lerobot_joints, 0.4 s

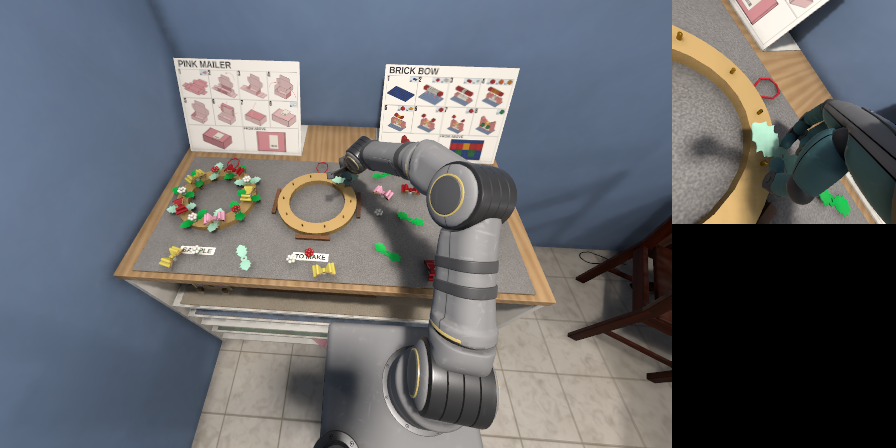R joints 6 43 31 86 -48 24 34, 606 169 908, 0 0 -100, 97 26 0, 6, tips 14 25 91, 15 51 91, 5 37 56. Torso joints 541. Base. Camera 13 163 1503, 58 3 -81, 6 -100 0
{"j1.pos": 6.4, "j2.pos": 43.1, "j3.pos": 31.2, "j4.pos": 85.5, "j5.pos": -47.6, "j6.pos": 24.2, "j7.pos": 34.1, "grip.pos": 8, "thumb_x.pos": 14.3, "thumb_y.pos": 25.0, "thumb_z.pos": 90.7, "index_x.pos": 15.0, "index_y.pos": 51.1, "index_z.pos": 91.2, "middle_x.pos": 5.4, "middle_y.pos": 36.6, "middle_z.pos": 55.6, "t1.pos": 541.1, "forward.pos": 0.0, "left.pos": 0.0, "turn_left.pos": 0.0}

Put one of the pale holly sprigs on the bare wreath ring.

{"j1.pos": 4.2, "j2.pos": 44.8, "j3.pos": 28.0, "j4.pos": 85.6, "j5.pos": -49.4, "j6.pos": 21.7, "j7.pos": 36.9, "grip.pos": 0, "thumb_x.pos": 14.5, "thumb_y.pos": 27.6, "thumb_z.pos": 89.4, "index_x.pos": 15.1, "index_y.pos": 48.9, "index_z.pos": 90.3, "middle_x.pos": 5.4, "middle_y.pos": 36.6, "middle_z.pos": 55.5, "t1.pos": 541.1, "forward.pos": 0.1, "left.pos": 0.0, "turn_left.pos": 0.0}
